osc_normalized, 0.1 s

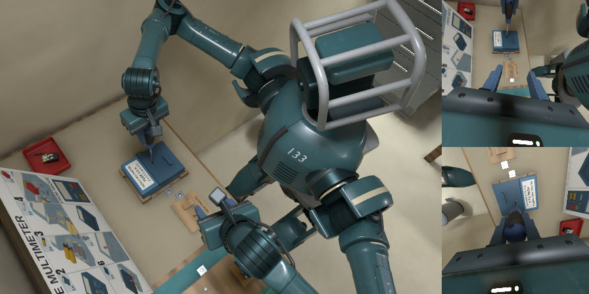R 407 -187 210, -1 1 -100, 96 28 0, 33. L 346 92 296, 1 -71 -71, -100 -1 0, 52. Base. Camera 496 311 970, -29 -44 -85, -91 41 10

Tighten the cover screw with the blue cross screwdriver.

[0.004, 0.003, 0.000, -0.012, -0.004, -0.336, 1.00, 0.000, 0.000, 0.000, 0.000, 0.000, 0.000, 0.05, 0.000, 0.000, 0.000]
